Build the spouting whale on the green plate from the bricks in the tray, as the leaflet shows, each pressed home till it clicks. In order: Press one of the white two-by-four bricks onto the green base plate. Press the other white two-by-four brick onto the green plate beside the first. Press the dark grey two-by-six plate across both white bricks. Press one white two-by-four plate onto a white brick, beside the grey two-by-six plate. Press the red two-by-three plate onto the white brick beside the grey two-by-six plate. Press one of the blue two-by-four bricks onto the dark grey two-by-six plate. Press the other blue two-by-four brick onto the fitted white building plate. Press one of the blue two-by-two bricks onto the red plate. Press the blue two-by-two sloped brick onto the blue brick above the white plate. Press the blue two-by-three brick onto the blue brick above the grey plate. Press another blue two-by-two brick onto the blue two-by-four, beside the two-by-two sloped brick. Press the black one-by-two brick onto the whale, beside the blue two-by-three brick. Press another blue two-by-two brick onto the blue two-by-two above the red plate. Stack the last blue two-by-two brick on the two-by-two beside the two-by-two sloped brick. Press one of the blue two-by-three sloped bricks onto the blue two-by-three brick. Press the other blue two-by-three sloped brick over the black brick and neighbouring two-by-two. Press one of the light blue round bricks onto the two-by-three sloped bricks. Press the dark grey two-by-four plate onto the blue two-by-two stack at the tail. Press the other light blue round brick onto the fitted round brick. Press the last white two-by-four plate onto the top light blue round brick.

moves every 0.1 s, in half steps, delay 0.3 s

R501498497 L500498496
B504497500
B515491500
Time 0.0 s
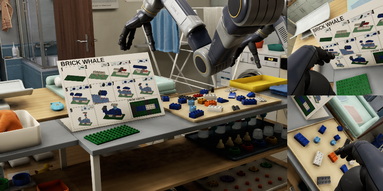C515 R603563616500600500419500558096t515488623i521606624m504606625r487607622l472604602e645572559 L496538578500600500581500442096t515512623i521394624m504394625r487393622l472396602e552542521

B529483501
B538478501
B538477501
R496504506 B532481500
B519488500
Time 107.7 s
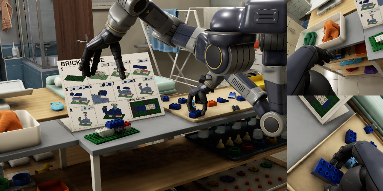C515 R555614619501600500429500571037t515521624i524573625m507573625r490540566l479540559e618607557 L472547501500600500582500443096t515512623i521394624m504394625r487393622l472396602e522521547

R502496499i500496500m500496500
R502488499t501500500i500501500m499500500
R500464500t501513497i499495499m499495498r500500499l500500499
R495444498t503526492i498489497m499489496r500500497l500500497
R469444497t503534487i498483495m500484494
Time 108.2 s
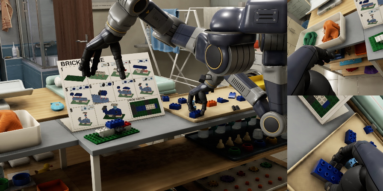C515 R555613619501600500429500571029t515524625i524568625m506568625r490540566l479540559e619608558 L472547501500600500582500443096t515512623i521394624m504394625r487393622l472396602e522521547

R434456495498502501500r500500497
R411470491t503533487i498482494m500483493r500500497l501501498
R398478485500504500500t503532487m499483493l501501498
R396484479t503531488r500500497l501501498
R398486474501504502500t503529489i498484495m499484494r500500497l500500498
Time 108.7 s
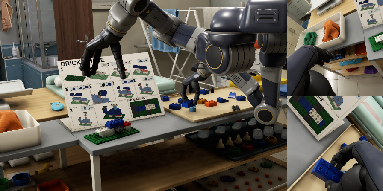C515 R543601618501600500430501571025t515527624i524568625m507568625r490540562l479540556e617603595 L473547502500600500582500443096t515512623i521394624m504394625r487393622l472396602e522521547

R401486469t502528490i498485496m499485495l500500498
R401486464501502502500t502526491i499486496m499486495r500501497l500500498
R404488459501504502500t502525491m499487495e413456513
R406488454t502524492i499487496l500501499e415456502
R409486451499502503500t501523493i498488497m499488495r499501499l500501499e417456489
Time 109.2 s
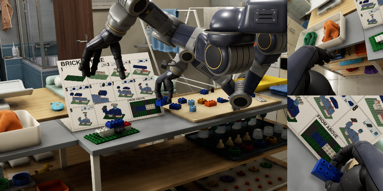C515 R514597611501600500432501573026t515527624i524568625m506568625r491540558l479541552e593591609 L473547501500600500582500443096t515512623i521394624m504394625r487393622l472396602e522521547

R413486445499502503500t501522493e419458479
R416488440501504502500r499501499e422456469
R418488435t502522493i499489497m500489496r500502499e425456460
R423492431501502502500
R426496427501502502500t502524492i499488496m500488495
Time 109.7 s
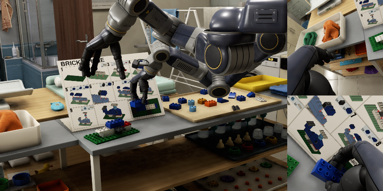C515 R489594598501600500434501576026t515526624i524568625m506567625r490542556l478542551e571579605 L472547501500600500582500443096t515512623i521394624m504394625r487393622l472396602e522521547

R431498423501504502500
R434500420
R440506420499502503500t502526491i498487496m499487495
R447514426499504503500
R461526442t503527491
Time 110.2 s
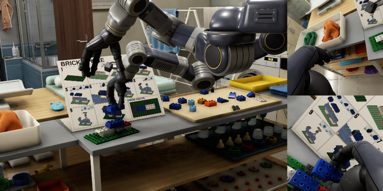C515 R468593577500600500437500577026t515526624i524567625m506567625r490543556l478542551e553567589 L472547501500600500582500443096t515512623i521394624m504394625r487393622l472396602e522521547

R476532460
R490522480
hold
hold
hold
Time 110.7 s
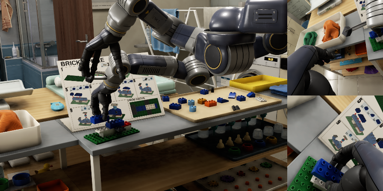C515 R458599563500600500438500578026t515527624i524567625m506567625r490543556l478542551e547561574 L472547501500600500582500443096t515512623i521394624m504394625r487393622l472396602e522521547

hold
Rt502526491m500487495
hold
R503498503
hold
hold
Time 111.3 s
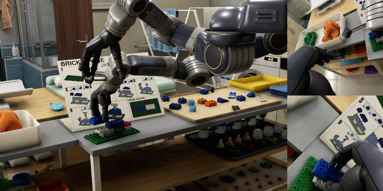C515 R458599563499600500438500578026t515527624i524567625m506567625r490543556l478542551e547561574 L472547501500600500582500443096t515512623i521394624m504394625r487393622l472396602e522521547

hold
R504514500
R506528498
R506528500
R505518502500500500500
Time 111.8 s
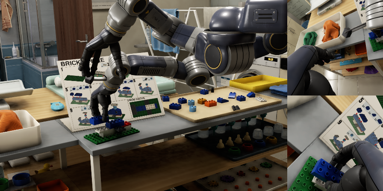C515 R458602564500600500438500578026t515527624i524567625m506567625r490543556l478542551e547562575 L472547501500600500582500443096t515512623i521394624m504394625r487393622l472396602e522521547

R505510502
R505508502
hold
hold
R503502501t503530489i498485496m499485494
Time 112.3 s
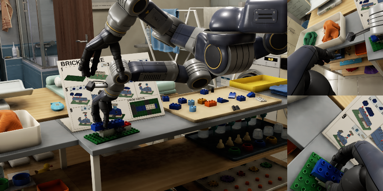C515 R459606564500600500438500578026t514527624i524567625m506567625r490543556l478542551e548564574 L472547501500600500582500443096t515512623i521394624m504394625r487393622l472396602e522521547

R503506501t504532487i498484495m499484493
R503520501t504533487i498483495
R504534500
R505534502
R504526500
R503518501
R504508500
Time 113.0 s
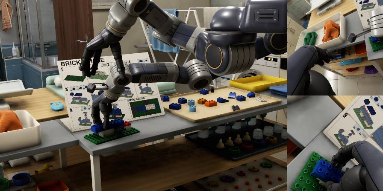C515 R459607564498600500438499578025t514527624i524567625m506567624r490543556l478542551e548565574 L473547501500600500582500443096t515512623i521394624m504394625r487393622l472396602e522521547

R504506500
hold
hold
R504508500
Rt503526491i498488497m500488496
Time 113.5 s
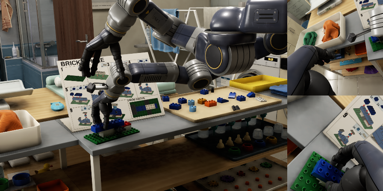C515 R459607564499600500438500578025t514526624i524567625m506567624r490543556l478542551e548564574 L472547501500600500582500443096t515512623i521394624m504394625r487393622l472396602e522521547

R504506500t501509498i499496499m500496499
R504502500t500499500i500501500m500501500
Rt500498500i500502500m500502500
R503498501t500497500i500503500m500503500
R504494500t500496500i500504500m500504500
R504488499t500495500i500504500m500504500r500498504l500498504
R502470499t501497500i500502500m500502500r500499503l500499503
